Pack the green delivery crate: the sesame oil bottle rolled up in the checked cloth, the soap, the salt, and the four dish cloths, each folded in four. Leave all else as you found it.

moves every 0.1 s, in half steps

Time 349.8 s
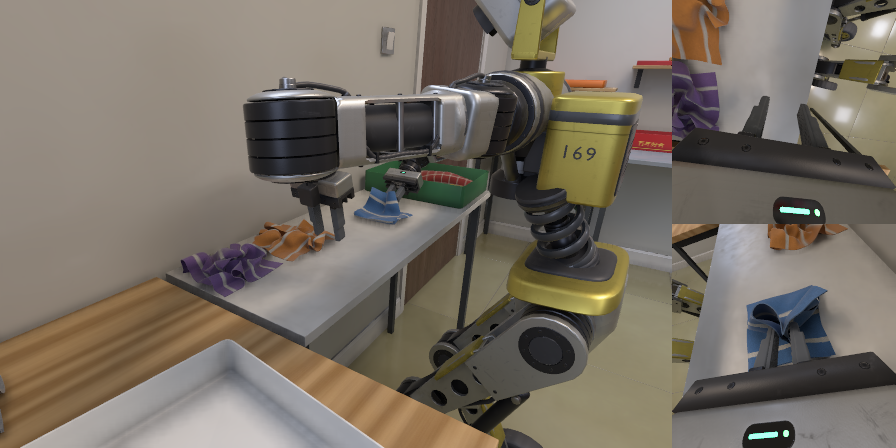C521 R541599541449553433421501561017e630541553 L499579432515597519579500439040e491519349

R506502510500500500510
R512500516
R517500522500500500510
R520498525501500499500
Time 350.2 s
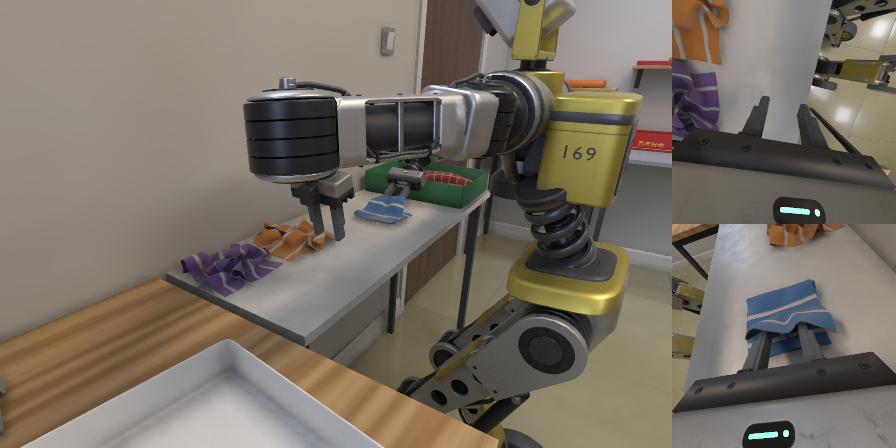C521 R543599545449553433421501561037e631541553 L499579432515597519579500439040e491519349

R521494527504500496506
R521486530510500494500
R524480530513500491503
R519474521516500488500
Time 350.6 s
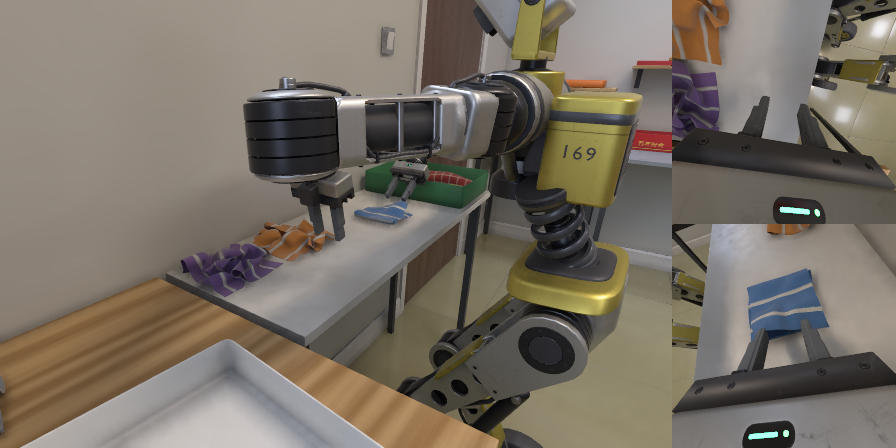C521 R548597550451560436421500561046e634537554 L499579432515597519579500439040e491519349

R512472513519500486500
R505468506521500484500
R503466503521500484500
R500468497516500485500
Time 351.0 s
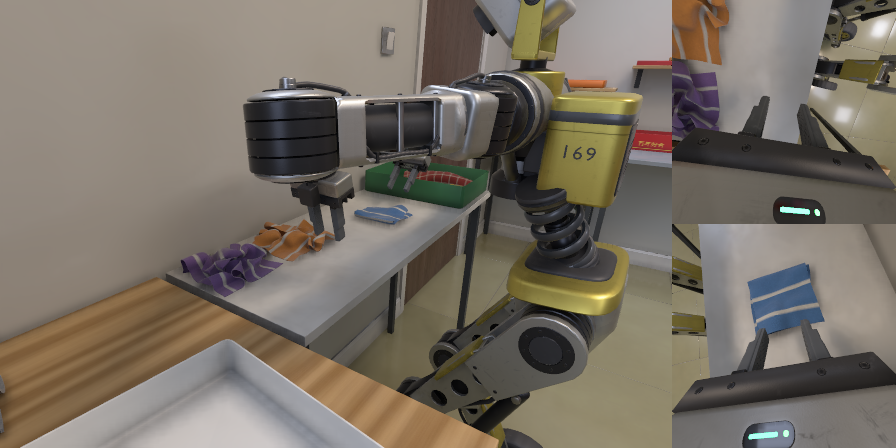C521 R549589552459575447421500561046e636531554 L499579432515597519579500439040e491519349

R499476496513500488500
R499488499
hold
R500500500
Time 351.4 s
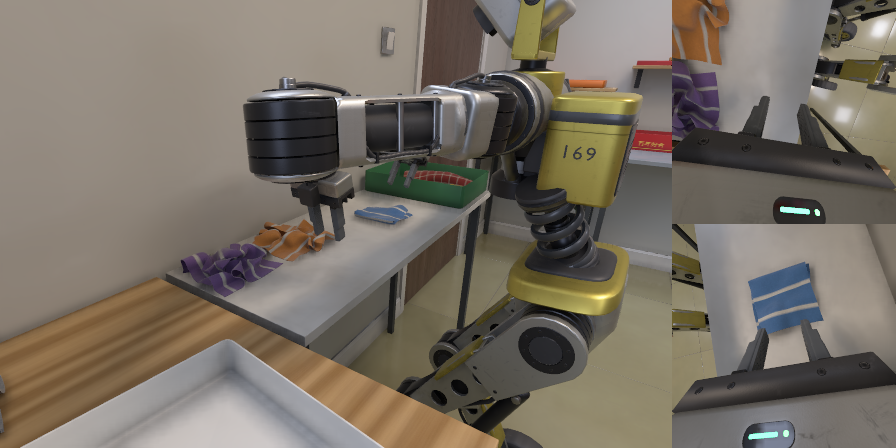C521 R549587552462579451421500561046e636529554 L499579432515597519579500439040e491519349

hold
R499500499501500499500
R496498496504506496500
R492498491507514493500
R488496484510524491500
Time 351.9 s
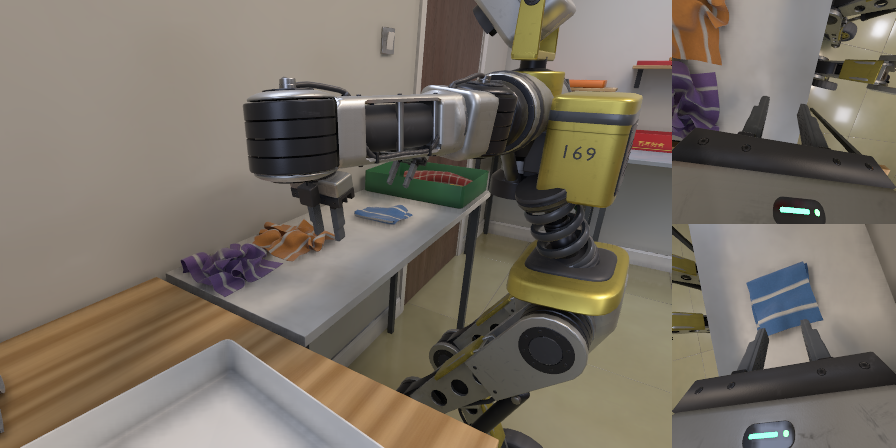C521 R548586551462581455424501565046e637529554 L499579432515597519579500439040e491519349

R486494481512530487500
R484496479512532484500
R483496481512534484500
R484498479511534485500
